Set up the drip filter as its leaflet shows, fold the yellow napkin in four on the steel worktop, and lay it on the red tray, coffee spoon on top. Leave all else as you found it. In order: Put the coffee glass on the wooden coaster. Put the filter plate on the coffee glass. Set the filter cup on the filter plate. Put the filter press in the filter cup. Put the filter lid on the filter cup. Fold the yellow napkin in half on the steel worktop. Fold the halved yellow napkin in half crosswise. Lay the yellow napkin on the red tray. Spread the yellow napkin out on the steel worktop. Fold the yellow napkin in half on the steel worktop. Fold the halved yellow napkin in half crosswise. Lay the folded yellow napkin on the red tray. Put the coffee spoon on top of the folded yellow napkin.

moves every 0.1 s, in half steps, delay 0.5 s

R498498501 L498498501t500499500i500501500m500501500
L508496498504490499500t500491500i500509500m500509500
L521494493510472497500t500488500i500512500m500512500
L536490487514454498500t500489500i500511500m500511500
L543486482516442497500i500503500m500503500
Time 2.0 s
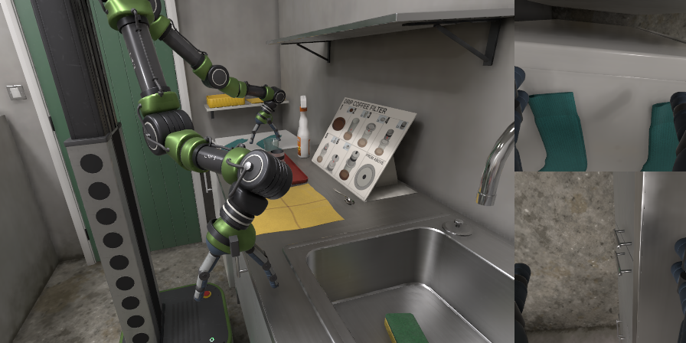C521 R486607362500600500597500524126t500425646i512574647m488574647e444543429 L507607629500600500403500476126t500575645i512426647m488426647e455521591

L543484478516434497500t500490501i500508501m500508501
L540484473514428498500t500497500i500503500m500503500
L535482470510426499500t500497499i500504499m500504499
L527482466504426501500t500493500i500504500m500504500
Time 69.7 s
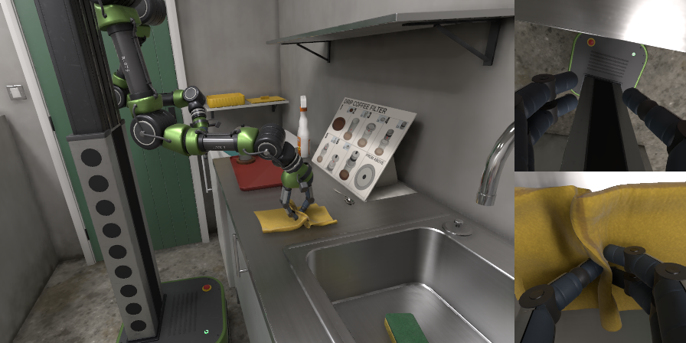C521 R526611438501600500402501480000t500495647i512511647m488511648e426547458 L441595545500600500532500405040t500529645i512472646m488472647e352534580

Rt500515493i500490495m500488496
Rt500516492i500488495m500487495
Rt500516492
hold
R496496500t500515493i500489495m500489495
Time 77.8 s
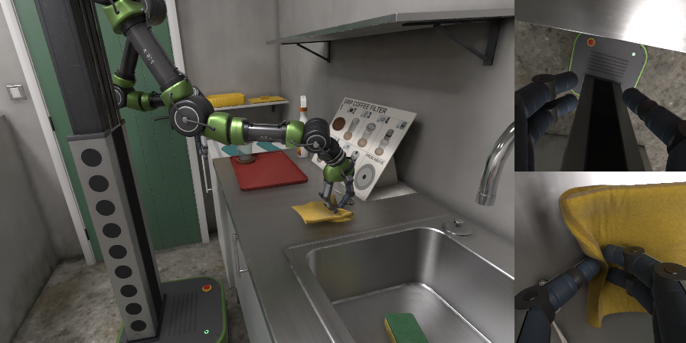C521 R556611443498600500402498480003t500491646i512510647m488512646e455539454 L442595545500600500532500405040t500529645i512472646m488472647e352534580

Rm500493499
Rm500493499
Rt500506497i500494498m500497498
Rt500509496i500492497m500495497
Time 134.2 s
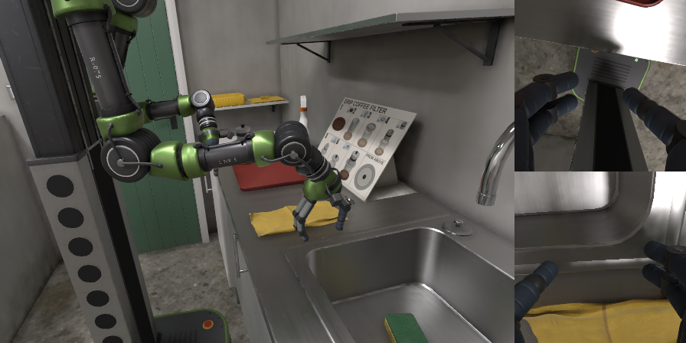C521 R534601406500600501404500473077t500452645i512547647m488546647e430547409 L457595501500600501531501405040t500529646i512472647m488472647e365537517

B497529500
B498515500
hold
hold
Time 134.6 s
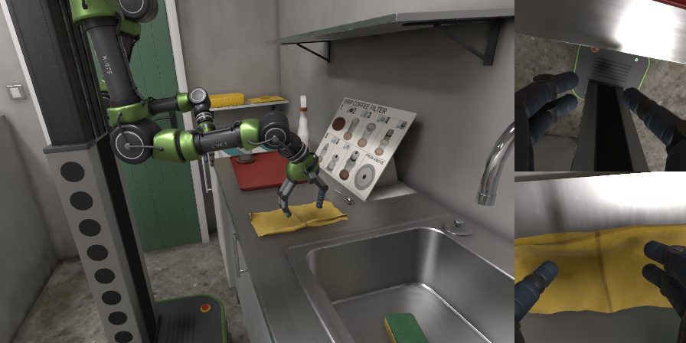C521 R527601432501600500404501474077t500452645i512547647m488546647e424547432 L450595527500600499532499405040t500529646i512472647m488472647e358537541

R500500494
hold
hold
hold
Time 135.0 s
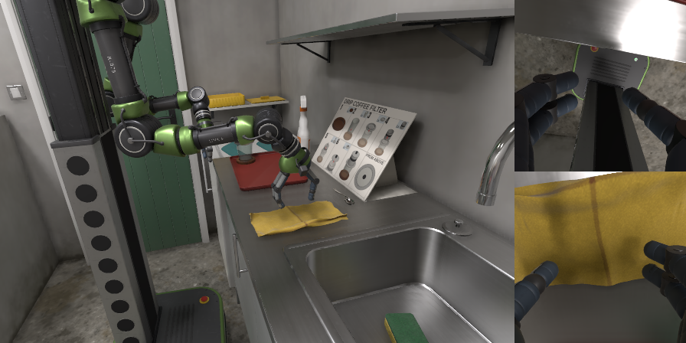C521 R525601440501600500404501474077t500452645i512547647m488546647e421547440 L448595535500600499532499405040t500529646i512472647m488472647e356537549

hold
hold
hold
R498504496t500501500i500499500m500499500
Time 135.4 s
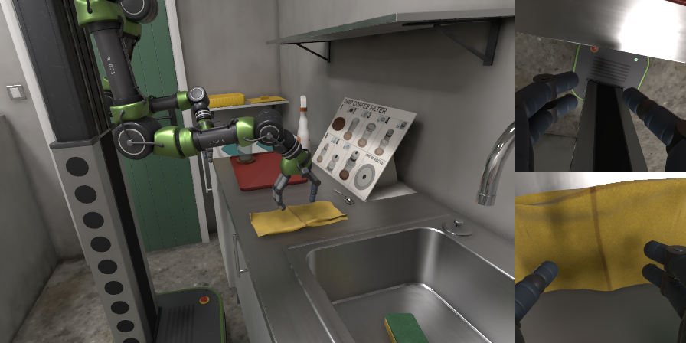C521 R525601438501600500404501474077t500452645i512547647m488546647e421547440 L448595533500600500532500405040t500529646i512472647m488472647e356537548

R500530494t500506500i500495500m500495500
R499558492
R500564494t500505500i500495500m500495500
R498552496t500505500i500495500m500495500
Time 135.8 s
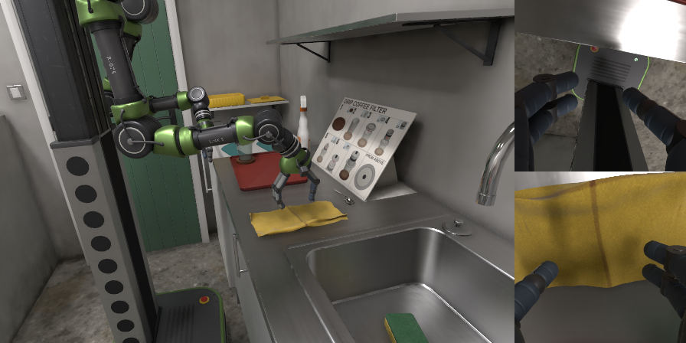C521 R525601439501600500404501474077t500452645i512547647m488546647e421547440 L448595534500600500532500405040t500529646i512472647m488472647e356537548

R499530498t500505500i500495500m500495500
Rt500505500i500495500m500495500
Rt500505500i500495500m500495500
Rt500505500i500495500m500495500
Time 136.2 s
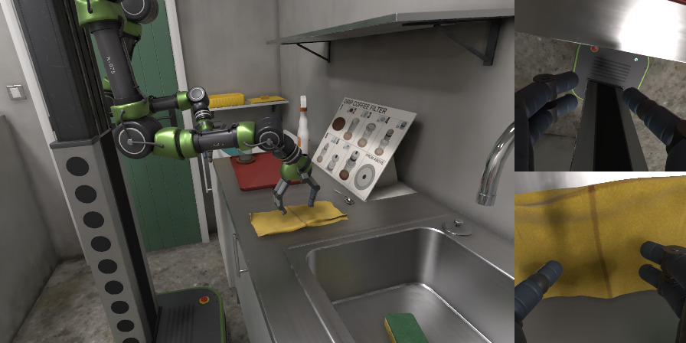C521 R525607438500600500404501474069t500457645i512543647m488543647e422547440 L448595534500600500532500405040t500529646i512472647m488472647e356537548

R497504499500500500500t500505500i500495500m500495500
Rt500505500i500495500m500495500
Rt500505500i500495500m500495500
Rt500505500i500495500m500495500
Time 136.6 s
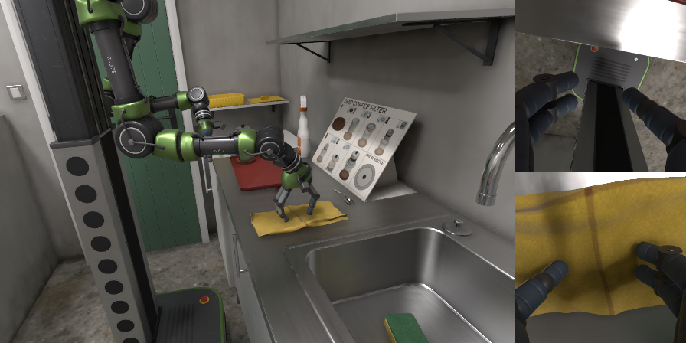C521 R525611438500600500404500474058t500463645i512538646m488538646e422547440 L448595534500600500532500405040t500529646i512472647m488472647e356537548

Rt500505500i500495500m500495500
Rt500505500
Rt500505500i500496500m500496500
Rt500505500i500496500m500496500
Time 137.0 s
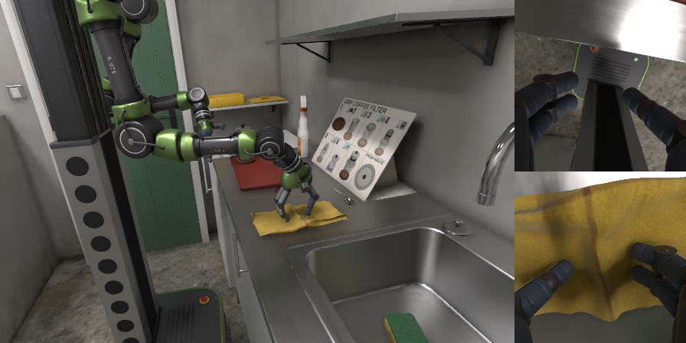C521 R525611437500600500404500474050t500468645i512534646m488534646e423547440 L448595534500600500532500405040t500529646i512472647m488472647e356537548

Rt500504500i500496500m500496500
Rt500504500i500496500m500496500
Rt500504500i500496500m500496500
Rt500504500i500496500m500496500
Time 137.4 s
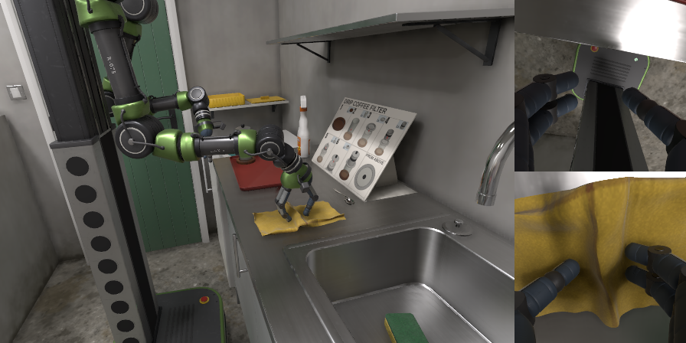C521 R525611437500600500404500474039t500474645i512530646m488530646e422547440 L448595534500600500532500405040t500529646i512472647m488472647e356537548

Rt500504500i500496500m500496500
Rt500504501i500496501m500496501
Rt500504501i500496501m500496501
Rt500504500i500496500m500496500
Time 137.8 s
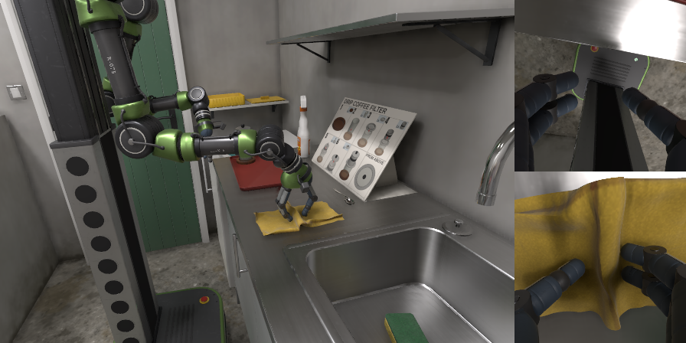C521 R525611437500600500404500474031t500478645i512526646m488526646e422547440 L448595534500600500532500405040t500529646i512472647m488472647e356537548

Rt500505500i500495500m500495500
Rt500506500i500495500m500495500
Ri500495500m500495500
Rt500505500i500495500m500495500
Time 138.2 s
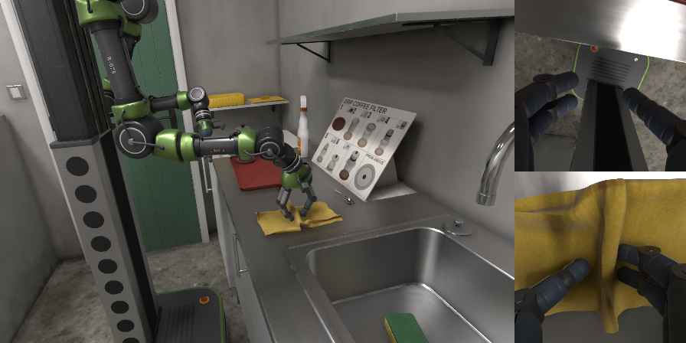C521 R525611437501600500404501474021t500483646i512521647m488521647e422547440 L448595534500600500532500405040t500529646i512472647m488472647e356537548

Rt500505500i500495500m500495500
Rt500505500i500495500m500495500
Rt500505500i500495500m500495500
Rt500505500i500495500m500495500
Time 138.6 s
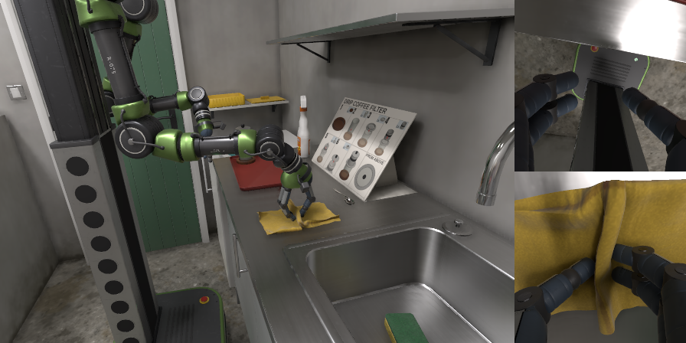C521 R525611437501600500404501474012t500488646i512517647m488517647e422547440 L448595534500600500532500405040t500529646i512472647m488472647e356537548

Rt500505500i500495500m500495500
Rt500500499i500494500m500494500
Rt500500499i500493499m500493499
Ri500497499m500492499
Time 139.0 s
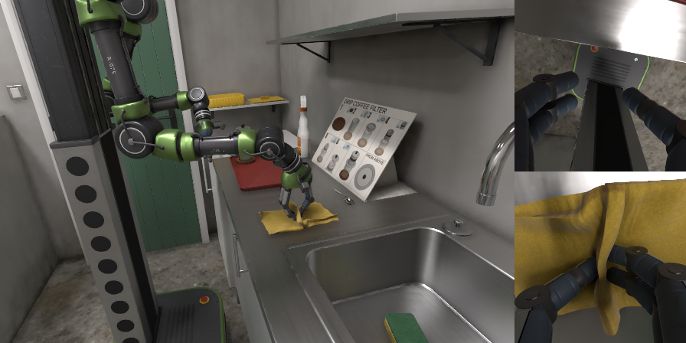C521 R525611437501600500404501474001t500494646i512512647m488511647e422547440 L448595534500600500532500405040t500529646i512472647m488472647e356537548

Rm500492499
Rt500504498i500496498m500497498
Rt500509496i500492497m500494497
Rt500514494i500489496m500490495
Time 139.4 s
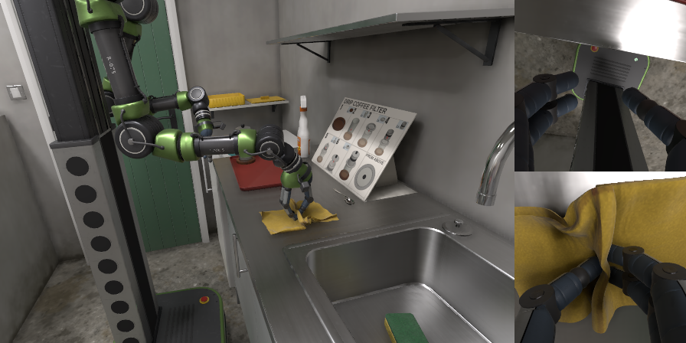C521 R525611437501600500404501474000t500492646i512509648m488508648e422547440 L448595534500600500532500405040t500529646i512472647m488472647e356537548

Rt500515493i500488495m500488495
hold
hold
R496504500
R494488500t500513494i500490496m500489495
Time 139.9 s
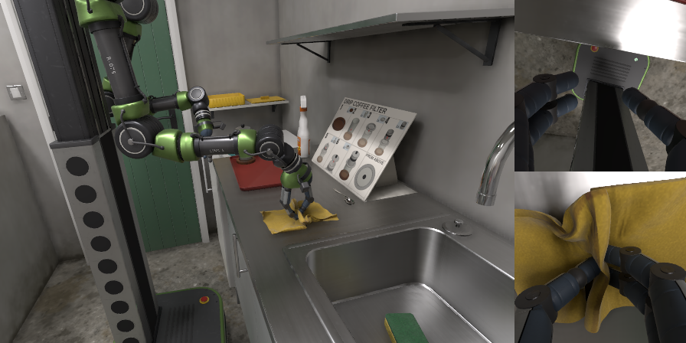C521 R525611437501600500404501474000t500493646i512507647m488507647e422547440 L448595534500600500532500405040t500529646i512472647m488472647e356537548

R490470498t500512494m500490495
R476446495499500507500t500511495i500491496m500490496
R459430489496500512500
R435418484494500522500m500491496
R417410478492500527500i500492496
R405406475492500532500t500510495
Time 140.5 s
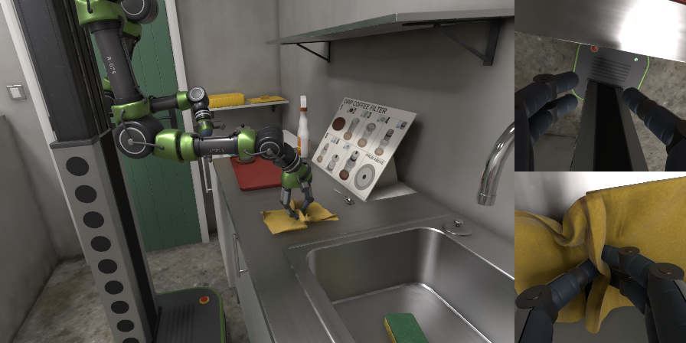C521 R525610437500600500404500474000t500493646i512507647m488507647e422547440 L448595534500600500532500405040t500529646i512472647m488472647e356537548

R400404472492502534500i500492497
R402406474492500534500
R408414476492500532500t500510496
R430442482492500527500
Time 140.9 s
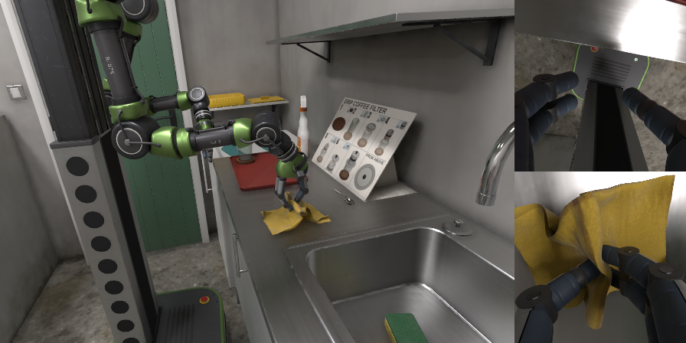C521 R518599436493600498404493474000t500493646i512507647m488507647e418548440 L448595534500600500532500405040t500529646i512472647m488472647e356537548

R459476489494500522500
R498518501495500515500
R534546510
R564554519500500504500
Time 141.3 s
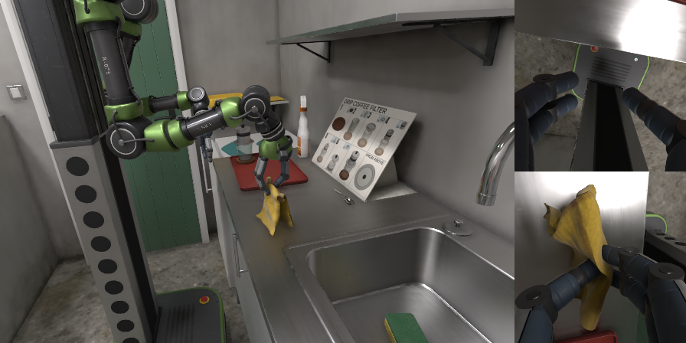C521 R502584431476597494407475474000t500493645i512507647m488507647e416548440 L448595534500600500532500405040t500529646i512472647m488472647e356537548

R581552523
R588548524501500497500
R588548524501500493500
R586546525502500490500
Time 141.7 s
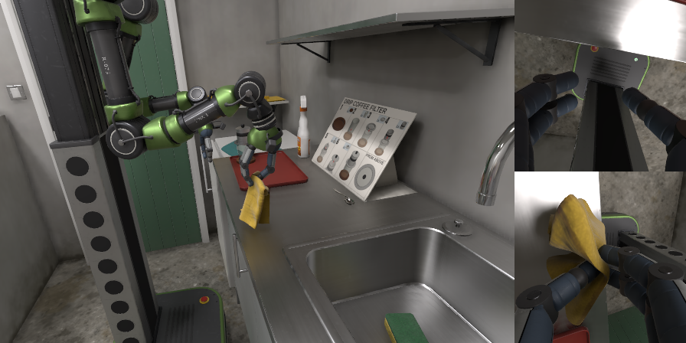C521 R495580429466594491410465476000t500493646i512507647m488507647e417548440 L448595534500600500532500405040t500529646i512472647m488472647e356537548

R586546525502500488500
R586546525503500486500
R586546525504500483500
R586546525506500478500
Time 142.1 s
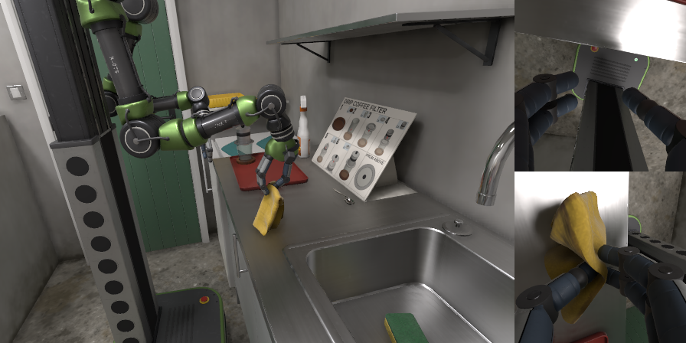C521 R507589432464593491411462476000t500493646i512507647m488507647e427547439 L448595534500600500532500405040t500529646i512472647m488472647e356537548

R588544524507500475500
R588540524509500470500
R584536524508500468500
R574530521507500471500
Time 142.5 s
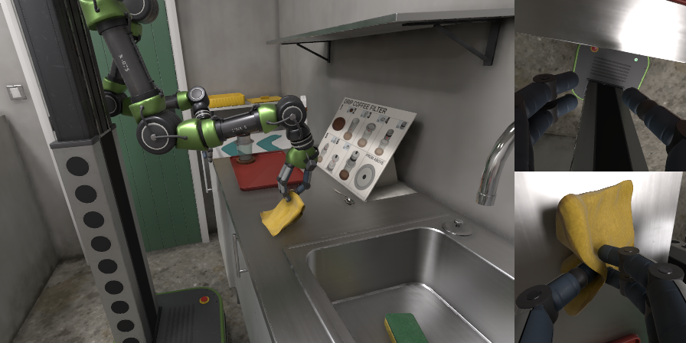C521 R524598437469595492409468475000t500493646i512507647m488507647e440544440 L448595534500600500532500405040t500529646i512472647m488472647e356537548

R560522518505500476500
R540512512504500483500
hold
hold
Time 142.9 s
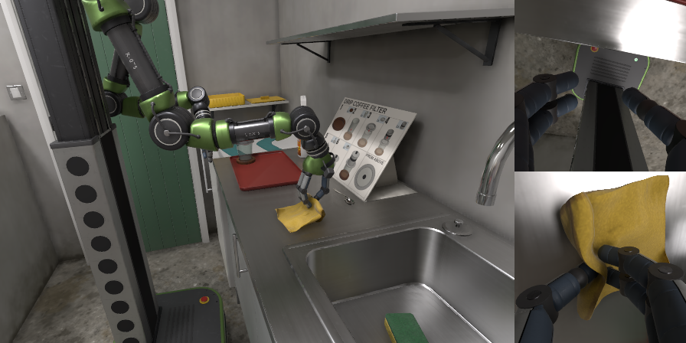C521 R539605441482598496405482474000t500493646i512507647m488507647e446542440 L448595534500600500532500405040t500529646i512472647m488472647e356537548

hold
hold
hold
hold
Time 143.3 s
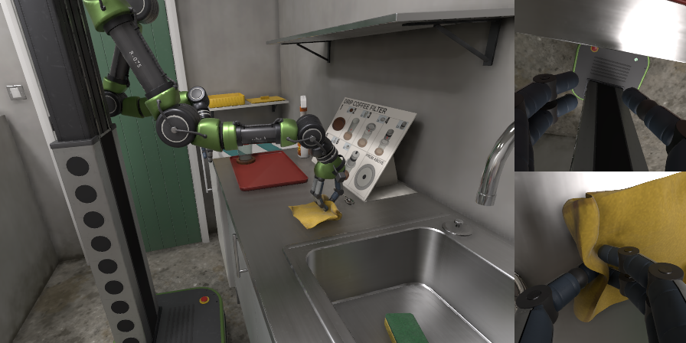C521 R548609444494600498404493474000t500493646i512507647m488507647e449541440 L448595534500600500532500405040t500529646i512472647m488472647e356537548

hold
hold
hold
hold
